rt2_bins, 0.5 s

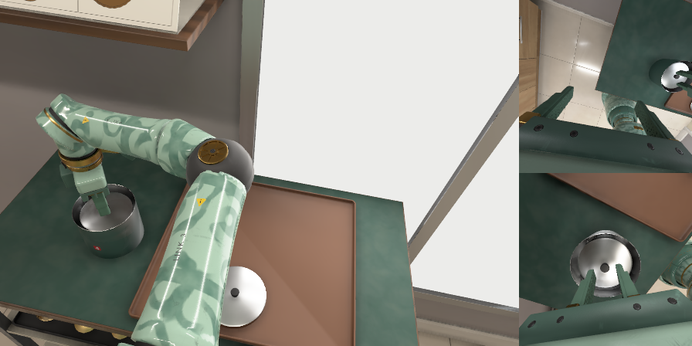R 515 9 122, 0 0 -100, -84 -54 -1, 36. L 466 283 306, 0 0 -100, 0 -100 0, 110. Base. Camera 85 -332 712, 69 3 -72, 11 -99 6

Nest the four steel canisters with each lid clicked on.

0 108 74 136 128 128 128 171 128 128 128 128 128 128 0 128 128 128
